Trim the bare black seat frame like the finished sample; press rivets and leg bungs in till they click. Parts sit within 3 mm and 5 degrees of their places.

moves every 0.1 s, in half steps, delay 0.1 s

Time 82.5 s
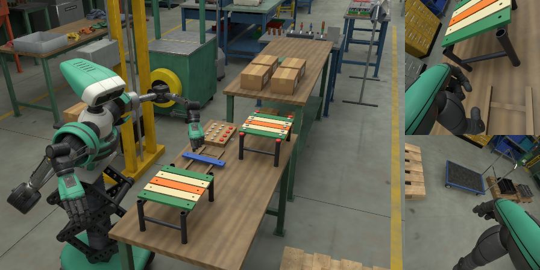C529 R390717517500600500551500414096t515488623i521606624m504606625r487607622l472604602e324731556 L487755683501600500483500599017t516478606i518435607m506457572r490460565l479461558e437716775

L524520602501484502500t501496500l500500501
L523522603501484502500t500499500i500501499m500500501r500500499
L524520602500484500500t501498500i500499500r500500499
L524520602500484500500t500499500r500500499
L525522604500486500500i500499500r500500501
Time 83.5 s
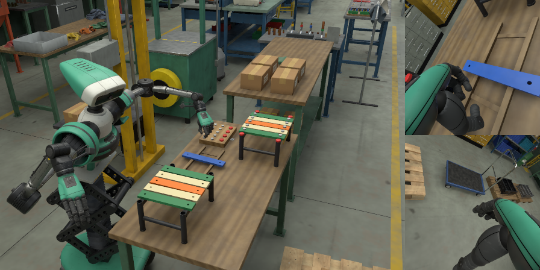C529 R390717517500600500551500414096t515488623i521606624m504606625r487607622l472604602e324731556 L500766740500600500455500589014t517474606i518432607m506457574r490460566l478461559e414713792

L524522602500484500500
L523522603500484500500
L524520602502486499500
L524520602502486499500
L524524602501484502500
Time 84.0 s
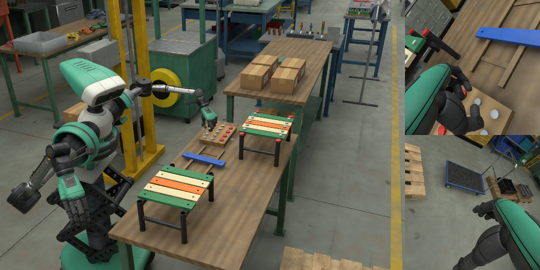C529 R390717517500600500551500414096t515488623i521606624m504606625r487607622l472604602e324731556 L507772768500600500443500582014t517474606i518432607m506457574r490460566l478461559e413714792

L523528601501480502500
L520530581502484499500
L513530557e520506491
L506522530
L502508511
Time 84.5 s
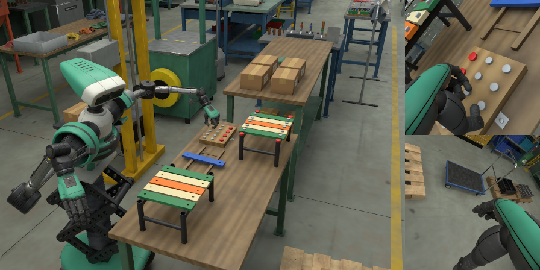C529 R390717517500600500551500414096t515488623i521606624m504606625r487607622l472604602e324731556 L511779787500600500434500576014t517474606i518432607m506457574r490460566l478461559e418716790

hold
hold
L497516502
L493534505
L494536502
